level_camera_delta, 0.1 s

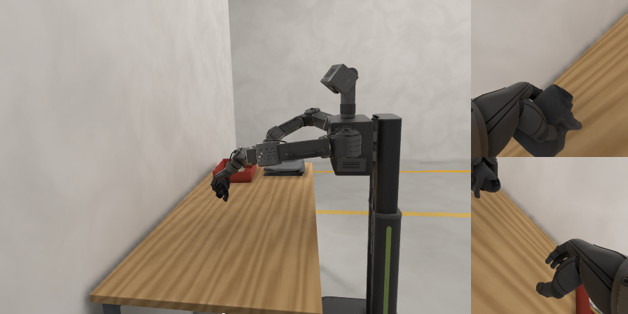R 91 468 1846, -10 99 2, -98 -10 15, 36, tips 12 15 104, 18 64 105, 3 63 105, -11 64 102, -23 66 92. L -97 513 1567, -9 100 2, 97 9 -23, 34, tips 13 -15 104, 18 -60 105, 4 -63 105, -11 -57 102, -23 -58 91. Base. Camera 676, -1 22 98, 100 6 0

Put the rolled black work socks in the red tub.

R500500500500500500499t500500500i500499500m500500500r500500500l500500500 L493497516500497501499t500499500i500502500m500500500r500500500l500500500 B500500500
